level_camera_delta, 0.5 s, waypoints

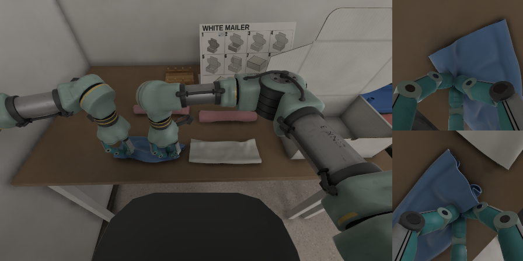R -96 500 321, 0 100 0, 0 0 -100, 6, tips 0 -7 145, 10 8 147, -10 8 147. L -244 498 329, 0 100 0, 0 0 100, 5, tips 0 5 145, 10 -8 147, -10 -8 147. Base. Head 0 50. Camera 533, 0 77 64, 100 0 0

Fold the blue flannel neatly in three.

R500450530500500500494t500506498i499497499m500498499 L500450520500500500495t500497498i500503500m500503499 B501500500 E498500
